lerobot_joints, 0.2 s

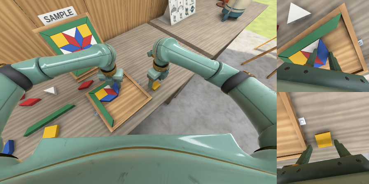R joints 66 28 -67 107 112 -130 76, 439 -104 51, 0 1 -100, 65 -76 -1, 72. L joints 76 34 -82 111 109 -113 108, 425 122 42, 0 0 -100, -8 -100 0, 37. Torso joints 316. Base. Camera 140 -1 484, 48 -1 -88, -2 -100 0
{"right_j1.pos": 66.1, "right_j2.pos": 28.0, "right_j3.pos": -67.1, "right_j4.pos": 107.3, "right_j5.pos": 111.9, "right_j6.pos": -129.6, "right_j7.pos": 76.5, "right_grip.pos": 66, "left_j1.pos": 76.0, "left_j2.pos": 34.2, "left_j3.pos": -81.7, "left_j4.pos": 111.4, "left_j5.pos": 108.9, "left_j6.pos": -113.1, "left_j7.pos": 107.8, "left_grip.pos": 34, "t1.pos": 316.4, "forward.pos": 0.0, "left.pos": 0.0, "turn_left.pos": 0.0}

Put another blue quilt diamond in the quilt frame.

{"right_j1.pos": 66.1, "right_j2.pos": 28.0, "right_j3.pos": -67.1, "right_j4.pos": 107.3, "right_j5.pos": 111.9, "right_j6.pos": -129.6, "right_j7.pos": 76.5, "right_grip.pos": 66, "left_j1.pos": 75.8, "left_j2.pos": 34.4, "left_j3.pos": -81.6, "left_j4.pos": 111.3, "left_j5.pos": 108.6, "left_j6.pos": -113.0, "left_j7.pos": 107.5, "left_grip.pos": 25, "t1.pos": 316.4, "forward.pos": 0.0, "left.pos": 0.0, "turn_left.pos": 0.0}
